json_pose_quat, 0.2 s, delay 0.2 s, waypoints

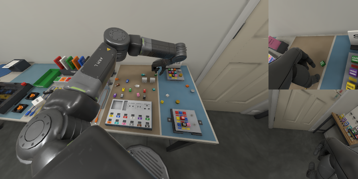R 360 -457 123, 0 0 -100, 98 -20 0, 10, tips 18 29 107, 18 65 108, 7 43 74, -10 40 66, -21 39 59. L 603 238 57, -1 0 -100, -19 -98 1, 11, tips 15 -29 125, 15 -65 125, 6 -44 74, -10 -40 66, -22 -39 59. Base. Head 37 46. Camera 113 47 499, 47 42 -78, 60 -80 -7
{"right": {"position": [0.360, -0.457, 0.123], "rotation": [0.001, 0.775, 0.632, -0.001], "gripper": 0.010, "thumb": [0.018, 0.029, 0.107], "index": [0.018, 0.065, 0.108], "middle": [0.007, 0.043, 0.074], "ring": [-0.010, 0.040, 0.066], "little": [-0.021, 0.039, 0.059]}, "left": {"position": [0.603, 0.238, 0.057], "rotation": [0.002, 0.995, -0.096, -0.003], "gripper": 0.011, "thumb": [0.015, -0.029, 0.125], "index": [0.015, -0.065, 0.125], "middle": [0.006, -0.044, 0.074], "ring": [-0.010, -0.040, 0.066], "little": [-0.022, -0.039, 0.059]}, "base": [0.000, 0.000, 0.000], "head": [0.650, 0.799]}

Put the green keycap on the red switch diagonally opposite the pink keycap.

{"right": {"position": [0.360, -0.458, 0.123], "rotation": [-0.002, 0.773, 0.635, -0.002], "index": [0.017, 0.065, 0.107], "middle": [0.007, 0.044, 0.074], "ring": [-0.010, 0.041, 0.066]}, "left": {"position": [0.627, 0.263, 0.016], "rotation": [0.001, 0.998, -0.055, 0.001], "gripper": 0.010, "thumb": [0.015, -0.028, 0.125], "index": [0.016, -0.065, 0.126], "middle": [0.006, -0.044, 0.073], "ring": [-0.010, -0.040, 0.065], "little": [-0.021, -0.039, 0.059]}}
